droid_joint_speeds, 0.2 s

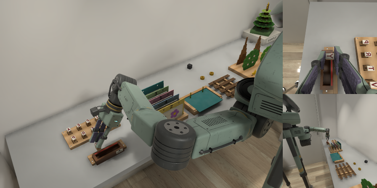R joints -79 109 93 117 108 90 -109, 682 283 92, 20 54 -82, 94 -34 0, 21. Torso joints 618. Base. Camera 115 677 814, 51 -61 -61, -79 -60 -6

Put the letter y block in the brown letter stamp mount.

[-0.12, -0.02, 0.02, 0.03, 0.05, -0.07, 0.06, 0.87, 0.000, 0.000, 0.000, 0.00]
